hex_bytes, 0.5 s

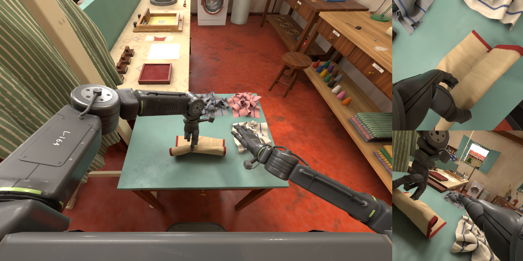R 167 543 305, -29 93 23, -8 -26 96, 24, tips 47 87 63, 22 120 81, 4 127 89, -14 121 82, -34 104 70. L -14 579 321, -11 62 -77, -9 -78 -62, 53, tips 13 -7 104, 20 -72 105, 5 -72 105, -9 -36 47, -18 -35 43. Base. Head 0 54. Camera 1439, 0 82 58, 100 0 0

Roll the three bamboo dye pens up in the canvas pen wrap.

800800800800800800B3A8008008008008008008008008008008008008008008008007517C46FF806800883800800800800800800800800800800800800800800800800800800800800
